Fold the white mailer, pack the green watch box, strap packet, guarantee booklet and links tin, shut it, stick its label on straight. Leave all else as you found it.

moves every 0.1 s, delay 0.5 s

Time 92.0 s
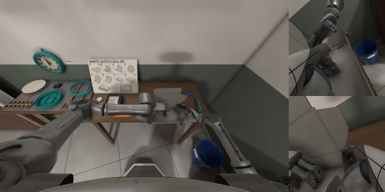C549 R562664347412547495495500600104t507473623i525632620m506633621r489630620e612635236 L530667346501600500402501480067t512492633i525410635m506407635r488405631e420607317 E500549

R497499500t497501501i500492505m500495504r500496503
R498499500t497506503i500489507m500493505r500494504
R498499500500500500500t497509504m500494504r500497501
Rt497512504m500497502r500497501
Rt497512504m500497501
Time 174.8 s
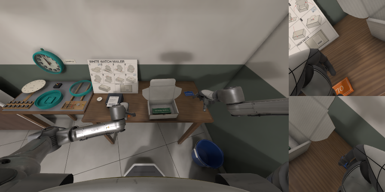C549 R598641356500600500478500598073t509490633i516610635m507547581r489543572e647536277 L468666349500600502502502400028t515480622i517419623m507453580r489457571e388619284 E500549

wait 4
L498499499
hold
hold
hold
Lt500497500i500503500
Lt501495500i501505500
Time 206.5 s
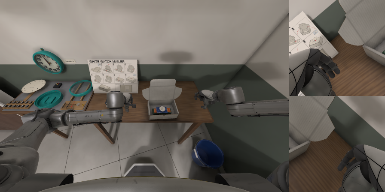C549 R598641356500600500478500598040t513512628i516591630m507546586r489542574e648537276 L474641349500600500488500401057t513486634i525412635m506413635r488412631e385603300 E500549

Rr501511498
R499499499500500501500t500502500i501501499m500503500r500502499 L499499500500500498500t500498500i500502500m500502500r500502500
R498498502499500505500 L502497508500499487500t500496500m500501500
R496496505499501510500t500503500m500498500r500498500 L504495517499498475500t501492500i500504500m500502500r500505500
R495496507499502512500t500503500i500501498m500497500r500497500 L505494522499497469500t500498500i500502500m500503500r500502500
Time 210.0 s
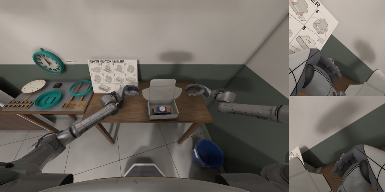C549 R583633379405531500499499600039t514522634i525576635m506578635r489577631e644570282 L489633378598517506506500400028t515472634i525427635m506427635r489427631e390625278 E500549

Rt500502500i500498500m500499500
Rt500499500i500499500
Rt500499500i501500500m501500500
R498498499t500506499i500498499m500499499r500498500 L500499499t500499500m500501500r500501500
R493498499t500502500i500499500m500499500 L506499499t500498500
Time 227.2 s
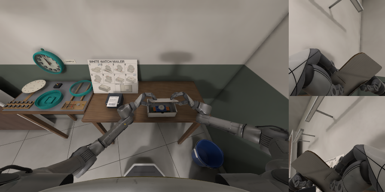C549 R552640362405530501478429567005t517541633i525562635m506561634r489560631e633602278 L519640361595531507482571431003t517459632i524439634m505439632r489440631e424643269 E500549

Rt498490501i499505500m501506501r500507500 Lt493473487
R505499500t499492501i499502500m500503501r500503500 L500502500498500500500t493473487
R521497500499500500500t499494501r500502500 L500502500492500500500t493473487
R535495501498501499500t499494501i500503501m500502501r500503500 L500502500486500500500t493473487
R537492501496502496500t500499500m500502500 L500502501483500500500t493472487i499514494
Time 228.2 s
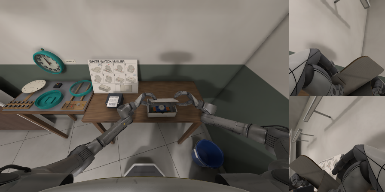C549 R563639363406533502477432570036t514523635i525574636m506574635r489575631e637597276 L519640362595530502483559421004t517460633i524440634m506438632r489438631e420642271 E500549

R494475505482511482500t499496500i500504500m500504500r500504500 L500503499t493470486r500507497
R489476504483510481500t500498500i500502500m500502500r500502500 Lt493469485i498511496m500513494
R482477503485508479500t499496500i500504500m500504500r500504500 Lt493469485
R475478503488507477500t500498500i500502500m500502500r500502500 Lt493469485r500506498
R467479502491505475500t499496500i500504500m500504500r500504500e485447537 Lt493469485
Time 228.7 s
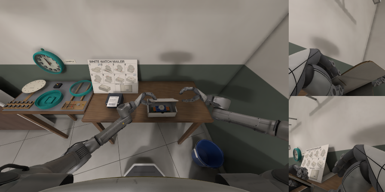C549 R569632365415552504477455586038t514524634i525578635m506578635r489579631e646582271 L519640362595530500483554417005t517460633i525441633m506438632r489436631e417640272 E500549

R461481500492503474500t500498500i500501500m500501500r500501500 Lt493469485
R456485497492502473500t499495500i500504500m500504500r500504500 L500503499498500501500t493469485
R455488497493502473500t500498500i500502500m500501500r500501500 Lt493469485
R455496495493503473500t499496500i500505500m500505500r500505500 Lt493469485
R457504494493504475500t500499500i500501500m500501500r500501500 Lt493469485i499510496
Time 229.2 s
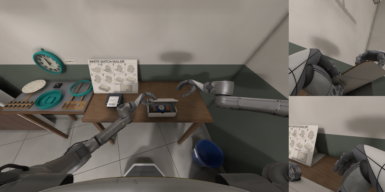C549 R561622367439579498481488597047t513519634i525582635m506583635r489583631e648556277 L519640362595530500483553417004t517460633i524441634m507438632r489436631e417640272 E500549

R461510493494505479500t499496500i500504500m500504500r500505500e447492553 Lt493469485
R468513493496505483500t499496500i500504500m500504500e451496543 Lt493469485
R478511494498504489500 Lt493469485i498509496
R487508496499503494500m500502500 Lt493468485m498513494
R495503498499502497500r500501500 Lt493468485
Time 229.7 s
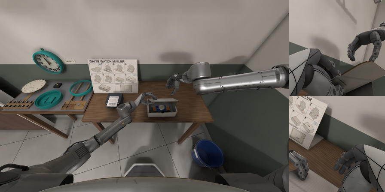C549 R542617365480597488486509599056t513515634i525587635m506587635r489587631e633539302 L519639362595531500483553417004t517460633i524441634m507438632r490436631e417640273 E500549

Lt493468485
Lt493468485m499514493
Lt493468485
Lt493468485
Lt493468485
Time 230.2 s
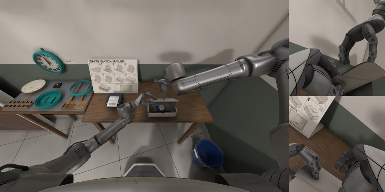C549 R531623362500599483497517599064t512511634i525591635m506591635r489591631e613537320 L520640361595531500483553417004t517460633i525441634m507438633r490436631e417640272 E500549

R501501500 Lt493468485
Lt493468485
Lt493468485m500515493
Lt493468485
Lt493468485
Lt493468485m498514493
R500503495 Lt493468485
R500508489 Lt493468485i498509497
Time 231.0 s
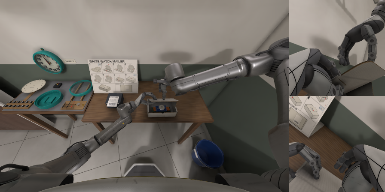C549 R531623362501598483497517598065t512511634i525591635m506591635r489592631e612538321 L520640361595531500483553417005t517460633i525441634m506438633r490436631e417640272 E500549

R500513486 Lt493468485
R500516486501499500500 Lt493468485
R500518489502499500500 Lt493467484
R500520493504500500500 Lt493466483i499506497
R501521497507500501500t500498500 Lt494465483i499505498
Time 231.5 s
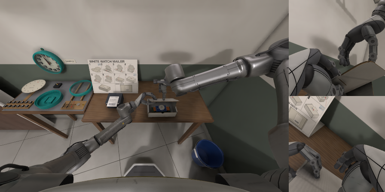C549 R531625360501599483497517598064t512511634i525591635m506591635r489592631e613539321 L520640361595531500483553417004t517460633i525441634m507438633r490436631e417640272 E500549

R501521500508500501500i500499500m500499500r500499500e501524501 Lt494464483
R501520503507500500500t500504500i500498500r500498500e497519502 Lt494464483i499504499
R500518506t501514500i500493500m500497500r500495500 Lt494464482i499504498
R500516508500500500500t501521498i499490499m500495499r500495500 Lt494465483
R500514508497500500500t501514500i500495500m500497500r500496500 Lt493465483i499505498
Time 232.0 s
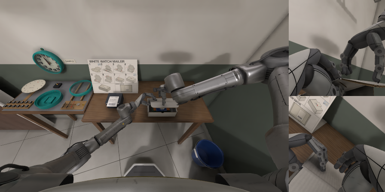C549 R531632356501599486497514599066t512510634i525591635m506591635r489592631e613545321 L520641361595531500482553417005t516462634i525443633m507439633r490435631e417640272 E500549

R500510507496500500500t500505500i500502500m500501500 Lt493465483m498514492
R500506505497500500500t500498501m500500501r500501500 Lt493466483
R501505503m500499500r500501500 Lt493466484m499515492
Rt500504500i500499500m500499500r500499500 Lt493466483
Rt501512499i500496500r500495500 Lt493466483i499506497
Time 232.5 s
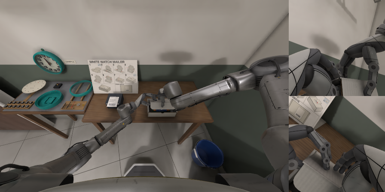C549 R531641359500600491497509600054t513516634i524583635m506587635r489587631e612553321 L520641362595531500482553417005t517461633i525442634m507438633r490435631e418641272 E500549

R500502500t501513499i500495500 Lt493466483r499508497
R500502500t501512499i500496500 Lt498470487i499506498m498513493r499507497
Lt496486495i499503499m498506497r500503499
Lt500501500i500500501m499500500r501500500
Li500499500m500499500
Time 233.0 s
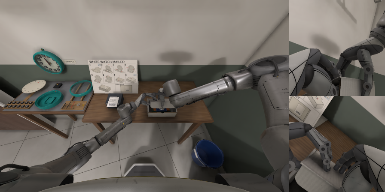C549 R531642361500599488496512599061t512510634i525586635m506588635r489585631e611553322 L520641361595531500483553417005t517461633i525442634m508438633r490435631e418640272 E500549

Lm501499500r500499500
Ri500497500 Lt500500499i500499500m501499500
Lt500501500i500498500m500498500r500498500
Lt499506499i500493500m500494500r500494500
Lt499508500i500491500m499493501r499493500
Lt499508501i500492501m499494502r499496500
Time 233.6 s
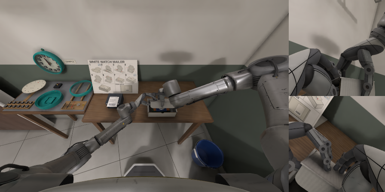C549 R531643361500599488497512599060t512510634i525586635m506588635r489582631e611553322 L520641362595531500483552417008t516463634i525441635m508437633r490434631e418640272 E500549

L499499498t499506501i500495501m499498502r499500500
L487498498500499501500t499505501m499500501
L469497497501498502500r500502500
L458495498500497504500i500499500
R500502499500501500500 L460493499498497506500t500498500
R500504498503501500500 L469488502495496509500t501497500
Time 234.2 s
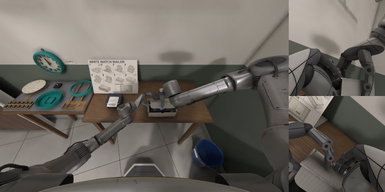C549 R531643361500599488496512599061t512509634i525585635m506588635r489582631e611554322 L520641361595531499482552416022t515469633i525432635m508430634r489427631e417640272 E500549

R500506497505501500500t502511500 L479483504493494511500t501496500
R501508495509501500500t503510500m500498500 L490476505490493514500
R501511494512501500500t503511500 L497472506488492516500
R501513493513501500500t503510500 L498472507487491517500
R502513493512501500500t502509500m500498500e500523497 L498476507488492516500
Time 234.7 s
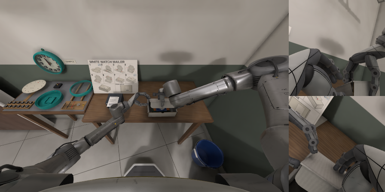C549 R531643361500599488497512599061t512511634i525586635m506588635r489582631e612554322 L506640361593536502482550415027t515473634i525430635m507430635r489429631e404636271 E500549

R502513492509500500500t501504500i500499500m500499500 L499482505490494513500
R501511493505500500500t500500499i500501500m500501500 L500488503494496510500
R501509494500500500500t500499500r500501500 L500493501497498506500
R501507496497500500500r500501500
R500505497t500502500i499500500m500500501r500501500
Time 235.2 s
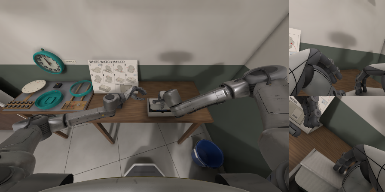C549 R531646359500600506498494600060t512511634i525586635m506588635r489582631e614563320 L500629364581558505484529406024t515469634i525429635m507430635r489429631e380600296 E500549

R500504497i499500500
R500503498498500500500t500503500
Ri500501500r500505500
Rt500506501i500498500m500499500
Rt501510500i500496500m500498500r500501500
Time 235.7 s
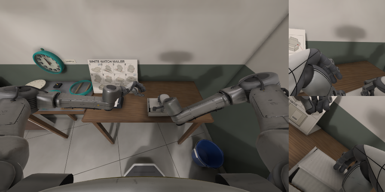C549 R531649357500599514498486599067t511507634i525588635m507591635r489583631e613568319 L499624366572570504488517402024t515469634i525429635m507430635r489429631e379576309 E500549

Rt501514500i500493500m500496500r500497500
Rt501516499i500492499
Rt501515499
R501502499t501513499i500494499 L502500499
Rt500510500i500495500m500497500
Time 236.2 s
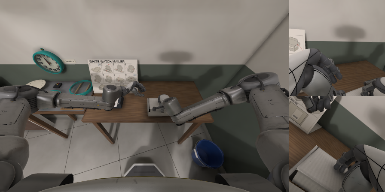C549 R531650356500599513498487599067t512508634i525589635m507592635r489587631e613568319 L499624366572570503488517402024t515469634i525429635m507430635r489429631e379576309 E500549

Rt500507500i500497500
Rt500505500i500498500m500498500
Rt500504500i500499500
Rt500504500
Rt500505500 L499499500t500501500i500499500m500499500r500499500
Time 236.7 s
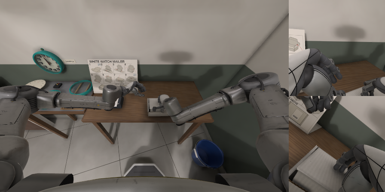C549 R531650356500599513498487599063t512510634i525587635m507592636r489585631e613568319 L499624366572570503488517402024t515469634i525429635m507430635r489429631e379576309 E500549

R500502499498500500500i499500500m500499500r500502500 L495500500506497506500
R500501498497500500500t500502500i500502500r500505500 L490502500512493512500t500502500m500498500r500498500
R500501498497499499500t500498500i500507500m500503500r500510500 L488503500516491515500t500501500i500499500
R500502498t500500499i500505500m499500500r500507500 L488504500516490515500t500501500i500499500
R500503497498499500500t499496500i500507500m500503500r500507500 L487504501516490515500t500501500i500499500m500499500e510504507
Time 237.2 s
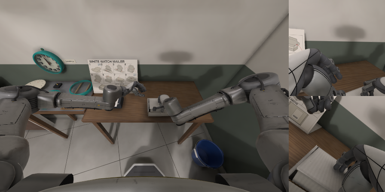C549 R531650356500599513498487599065t512509634i525588635m507592636r489585631e614568319 L499624366572570503488517402024t515469634i525429635m507430635r489429631e380576309 E500549

R500503496t500499500i500502500m500501500r500502500 L488504500516491516500i500499500m500499500r500499500
R500504495500499500500t499496500i500504500m500505500r500505500 L489504500515492515500t500501500i500499500
R500506495501500500500t500499500i500501500m500502500r500501500 L491504500513493513500t500501500
R500508495t500498500i500502500m500503501r500502500 L493503500510494509500
R500508496t500501500i500499500m501500501r500499500 L496502500506496506500
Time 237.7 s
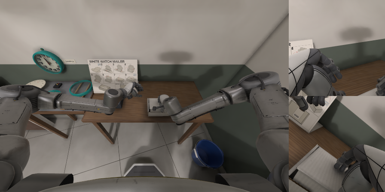C549 R531650356500599511497489599069t512508634i525593635m506594635r489593631e613568319 L493626367553579529495537407027t515471634i525428635m507428635r489427631e382576311 E500549

R500507497m501498501 L498501499503498503500
R501506498498499500500
R500505498m501496501
R500503498498500500500
Rm500495501
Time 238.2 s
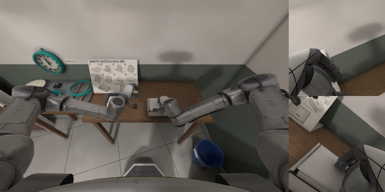C549 R531652354500599512497488599077t511505634i525597635m506599635r489597631e613570318 L487627369532580551496555417029t515472634i525427635m507427635r489426631e385580313 E500549

Rm500494500
Rm500493500
Rm500492500
L498500498
R501497497m500492501e500493502 L483504487503498502500e490500492
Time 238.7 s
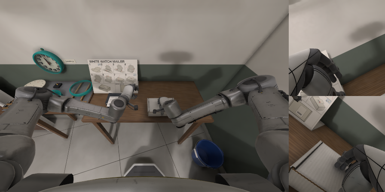C549 R531653354500599511497489599076t511506634i525596635m507600635r489596631e613571318 L486628369529579554496557418029t515472634i525427635m507427635r489426631e386581313 E500549

R502490497t500502500i500497500m500495500r500499500 L465508474505496504500e479503481
R504483499498499500500m500497500r500497500 L455510466506495505500e472505473
R506480500499498500500t500505500i500496500m500499499r500495500 L453511465507494505500e472507470
R509482502499496500500t501517499i500491500m500495499 L453512465507494506500e472506468
R512486504499494500500t500502500i500497500m500497500r500499500 L453512466507494506500e474504468
R514490505499492500500t500502500i500497500m500496500r500497500 L454512467507494505500e476502468
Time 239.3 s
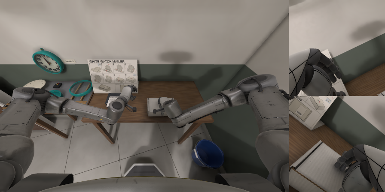C549 R531653353500599510497490599073t511506634i525596635m507594636r489596631e613570318 L482629366526578556496559419029t515472634i525427635m507427635r489426631e384581311 E500549

R515493505499490499500t500502500i500497500r500494500 L455513468507494505500e478501469
R516495506499489499500t500501500i500499500m500499500r500499500 L460514473507495505500e483502473
R516496507499488500500t500503500i500496500m500497500r500498500 L465515481508496504500e489504479
R516496507499488500500t500502500i500496500m500496500r500496500 L475518494510497503500e498510489
R516496507499488500500t501504500i500495500 L486521506511498502500e506517498
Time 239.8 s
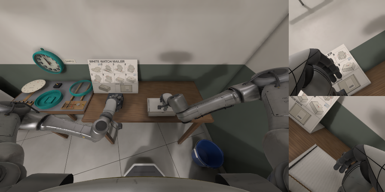C549 R536644355499600508488492599059t513514634i525589635m507590635r489592631e621559315 L455635347512572568498569428029t515472634i525427635m507427635r489426631e368583293 E500549

R516496507499488500500i500496500m500496500r500495500 L494521515511498501500e512521504
R517496507499488500500t501504500i500496500m500496500r500495500 L498518518511499500500e514520507
R517496507499487499500i500496500m500496500r500495500 L500513514508500500500
R516496506499487499500t500503500i500496500m500496500r500495500 L501508508505500500500
R515495506499488500500t500503500i500496500m500496500r500495500 L501503503
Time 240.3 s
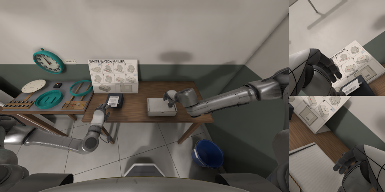C549 R544642358499600506469494595051t513517634i525584635m507585635r489586632e627553310 L439642341504562578498578438029t515472634i525427635m507427635r489426631e363585284 E500549

R515496506499488500500t500503500i500496500m500496500r500495500
R516496507499488499500t500503500i500496500m500496500r500495500
R516497507499488499500t501503500i500496500m500496500r500495500
R515496507499488500500t501503500i500496500m500496500r500496500
R515496507499488500500t501504500i500496500m500496500r500496500
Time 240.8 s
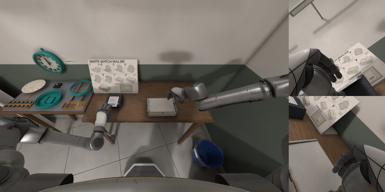C549 R552641362499600504448496586040t514522634i525578635m506580635r489579632e632545304 L438650348503550587498587450029t515472634i525427635m507427635r489426631e368594286 E500549

R516496506499488499500i500496500m500496500r500496500
R516496506499488499500t501504500i500496500m500496500r500496500
R514496506499489499500i500496500m500496500r500496500
R512497505499490499500t501504500i500496500m500496500
R508497503499493499500m500496500
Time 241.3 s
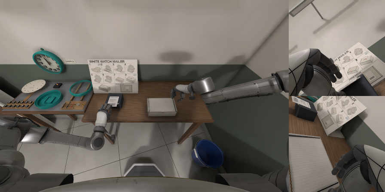C549 R560639366499600502431498572030t515527634i525571635m506573635r489571632e633538302 L438650348503550587498587450029t515472634i525427635m507427635r489426631e368594286 E500549

R505498502499496500500t501503500
Rt501503500
R501499499t501503500
Rt500507499i499495499m500498500
Rt500499500i500500501m500500501
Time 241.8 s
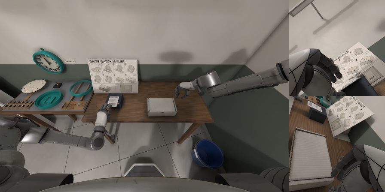C549 R567638369500600501417500556018t516532634i525565635m506567635r489566632e628528305 L438650348503550586498587450029t515472634i525427635m507427635r489426631e368594286 E500549

Rt499500500i501500500
Ri501503500
Ri500501500
hold
hold
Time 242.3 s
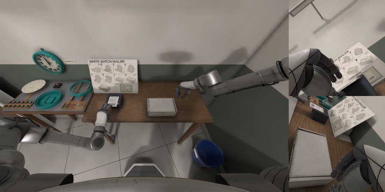C549 R568638370500600500417500555009t517538633i524562635m506564635r489566632e627528305 L438650348503550586498587450029t515472634i525427635m507427635r489426631e368594286 E500549

L500502508
L500504516t500498500i500501500m500501500r500502500
R500499499 L501504519t500497500
L501503516500499500500t501493499i500503500m500502500r500504500
L501503513t500498500i500502500m500502500e506500509
L500501510i499500500m499500500
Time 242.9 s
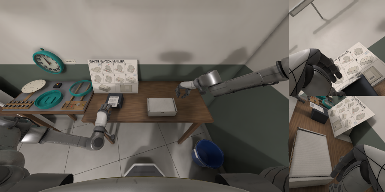C549 R568638370500600500417500555013t516536634i525564636m506565636r489566632e627528305 L438650348503550586498587450029t515472634i525427635m507427635r489426631e369594286 E500549

L500500506t500497499i500502499m500501499
L500500503t500501500i500501500m500501500
Lt500499500i501500500m501500500
Lt500496499i500501500m500501500
Lt500501500i500500501m500501500r500502500
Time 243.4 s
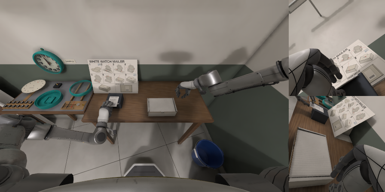C549 R568637370500600500417500555013t516536634i525564636m506565636r489566632e627528305 L439652357502550587499587450022t516467634i525429635m507429635r489430631e371595290 E500549

Lt500498500i500504500m500504500r500505500
Lt500499501r500505500
Li500506500m500504501r500505500
Lt500497500m500504500r500505500
Lt501496500i500504500m500505500r500505500
